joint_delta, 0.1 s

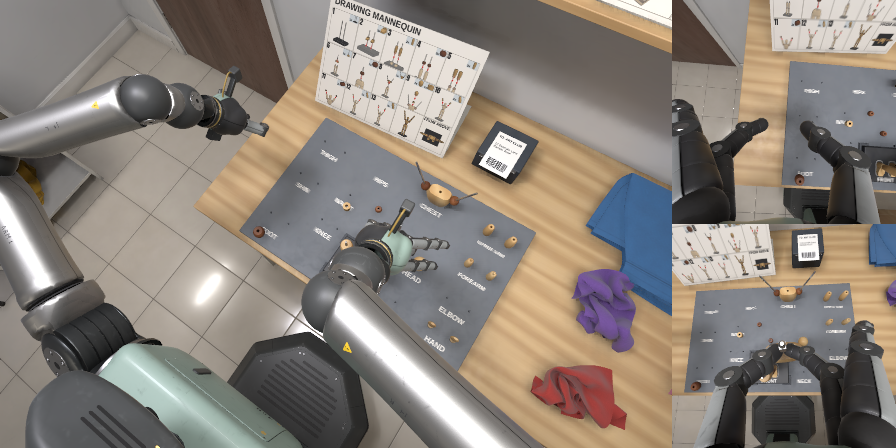R joints 142 25 -109 125 -70 4 -83, 523 -78 318, 58 3 -81, 3 -100 -1, 0, tips 0 -11 144, 23 84 143, 0 7 146, -23 84 143. L joints 137 59 -122 112 -70 1 -130, 594 338 265, 50 0 -87, -1 -100 0, 36, tips 0 28 145, 23 -100 131, 0 -26 147, -23 -102 129. Torso joints 650. Base. Camera 304 -163 1049, 22 25 -94, 55 -83 -9

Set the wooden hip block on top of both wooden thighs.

R540442535521495553593500t500515493i500504497m500479488r500504497 L500500500499501500499499t500500500i500497497m500500500r500500500 B500500500
